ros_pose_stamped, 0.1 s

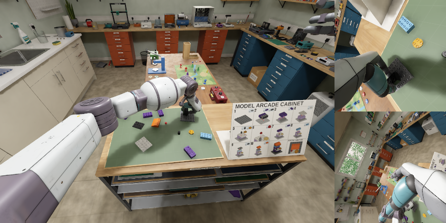R 519 -418 618, 72 69 -12, 61 -70 -38, 119, tips 21 -14 152, 30 130 154, 6 130 155. L 789 -188 54, 44 30 -84, 14 91 40, 14, tips 21 -32 153, 24 -77 154, 9 -56 79. Camera 140 -6 670, 72 -5 -69, -7 -100 0
right_pose: {position: {x: 0.5190, y: -0.4176, z: 0.6176}, orientation: {x: -0.735, y: -0.139, z: -0.556, w: 0.363}}
right_gripper: {position: 0.1190}
right_thumb: {thumb_x: 0.0213, thumb_y: -0.0136, thumb_z: 0.1519}
right_index: {index_x: 0.0300, index_y: 0.1296, index_z: 0.1536}
right_middle: {middle_x: 0.0057, middle_y: 0.1302, middle_z: 0.1545}
left_pose: {position: {x: 0.7892, y: -0.1875, z: 0.0540}, orientation: {x: 0.115, y: 0.953, z: 0.182, w: 0.211}}
left_gripper: {position: 0.0140}
left_thumb: {thumb_x: 0.0214, thumb_y: -0.0319, thumb_z: 0.1532}
left_index: {index_x: 0.0235, index_y: -0.0769, index_z: 0.1545}
left_middle: {middle_x: 0.0090, middle_y: -0.0557, middle_z: 0.0788}

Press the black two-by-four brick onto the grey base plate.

right_pose: {position: {x: 0.5194, y: -0.4172, z: 0.6171}, orientation: {x: -0.735, y: -0.139, z: -0.556, w: 0.363}}
left_pose: {position: {x: 0.7891, y: -0.1873, z: 0.0534}, orientation: {x: 0.115, y: 0.954, z: 0.182, w: 0.210}}
left_gripper: {position: 0.0002}
left_thumb: {thumb_x: 0.0254, thumb_y: -0.0664, thumb_z: 0.1414}
left_index: {index_x: 0.0299, index_y: -0.0446, index_z: 0.1408}
left_middle: {middle_x: 0.0089, middle_y: -0.0558, middle_z: 0.0788}
